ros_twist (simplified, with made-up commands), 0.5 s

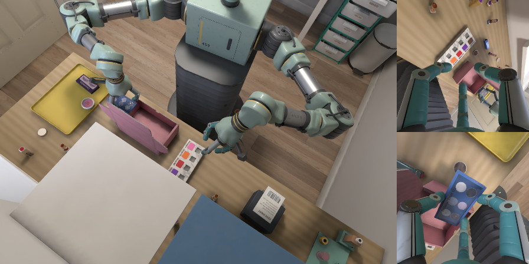R 426 -259 110, 0 -1 -100, -99 15 0, 64, tips 0 -46 147, 31 20 146, -31 21 146. L 512 141 232, 34 -36 -87, 87 -22 43, 50, tips 0 33 147, 28 -17 147, -28 -16 147. Base. Camera 807 165 1035, -37 -9 -92, -40 91 7

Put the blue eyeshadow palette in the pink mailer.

right_twist: {linear: {x: 0.037, y: 0.173, z: -0.050}, angular: {x: 0.01, y: 0.00, z: -0.01}}
right_gripper: {position: 0.049}
right_thumb: {thumb_x: 0.000, thumb_y: 0.000, thumb_z: 0.000}
right_index: {index_x: 0.000, index_y: 0.000, index_z: 0.000}
right_middle: {middle_x: -0.003, middle_y: -0.001, middle_z: 0.000}
left_twist: {linear: {x: 0.000, y: 0.002, z: 0.000}, angular: {x: 0.00, y: 0.00, z: 0.00}}
left_gripper: {position: 0.049}
left_thumb: {thumb_x: 0.000, thumb_y: 0.000, thumb_z: 0.000}
left_index: {index_x: 0.000, index_y: 0.000, index_z: 0.000}
left_middle: {middle_x: 0.000, middle_y: 0.000, middle_z: 0.000}
cmd_vel: {linear: {x: 0.000, y: 0.000}, angular: {z: 0.000}}
